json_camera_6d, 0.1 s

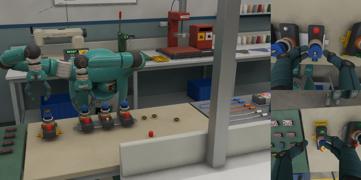R -477 40 1459, 2 94 33, 96 -11 27, 43, tips 0 -31 145, 12 30 147, -12 30 146. L -261 84 1507, 1 95 32, -96 10 -27, 40, tips 0 28 145, 12 -28 146, -12 -29 146. Base. Camera 688, -1 -95 -33
{"right": {"position": [-0.477, 0.040, 1.459], "rotation": [-0.290, -0.308, 0.906, 0.957, -0.113, 0.267], "gripper": 0.043, "thumb": [0.000, -0.031, 0.145], "index": [0.012, 0.030, 0.147], "middle": [-0.012, 0.030, 0.146]}, "left": {"position": [-0.261, 0.084, 1.507], "rotation": [0.293, 0.305, -0.906, -0.956, 0.104, -0.274], "gripper": 0.040, "thumb": [0.000, 0.028, 0.145], "index": [0.012, -0.028, 0.146], "middle": [-0.012, -0.029, 0.146]}, "base": [0.000, 0.000, 0.000]}

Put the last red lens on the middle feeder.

{"right": {"position": [-0.477, 0.040, 1.459], "rotation": [-0.290, -0.308, 0.906, 0.957, -0.113, 0.268], "gripper": 0.043, "thumb": [0.000, -0.031, 0.145], "index": [0.012, 0.030, 0.147], "middle": [-0.012, 0.030, 0.146]}, "left": {"position": [-0.254, 0.066, 1.499], "rotation": [0.294, 0.304, -0.906, -0.956, 0.103, -0.275], "gripper": 0.038, "thumb": [0.000, 0.024, 0.145], "index": [0.012, -0.024, 0.146], "middle": [-0.012, -0.025, 0.146]}, "base": [0.000, 0.000, 0.000]}
